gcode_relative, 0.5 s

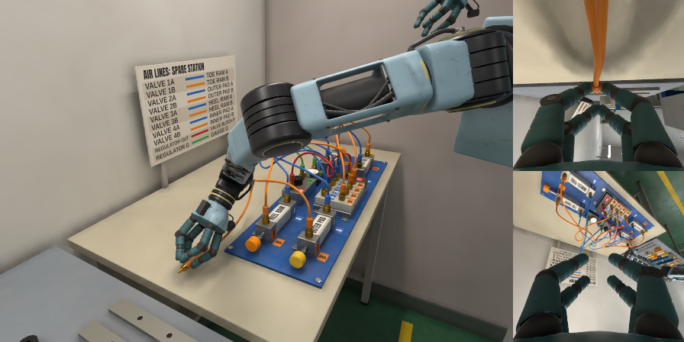R 398 -229 500, 32 56 -77, -87 50 0, 26, tips 19 -21 131, 19 21 131, -19 21 131, -19 -21 131. L 402 556 48, -23 74 -63, -96 -29 0, 8, tips 18 10 130, 19 -15 131, -19 -5 130, -19 5 130. Base. Camera -140 741 495, 76 -52 -40, -57 -82 -2

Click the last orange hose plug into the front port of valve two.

T1 G91 G1 X0.0 Y0.0 Z0.0 A0.0 B0.0 C0.0 S26.5
T2 G91 G1 X2.7 Y-10.0 Z56.0 A-5.2 B-1.9 C5.8 S0.0
